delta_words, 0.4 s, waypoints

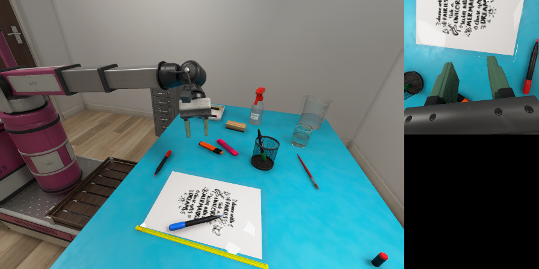R -4 303 497, 11 83 -55, -99 10 -3, 44. Camera 453, 2 53 85, 100 -3 0

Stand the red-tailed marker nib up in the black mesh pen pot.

R left 100 down 48 near 29 tipaway 23 cw 9 tipleft 2
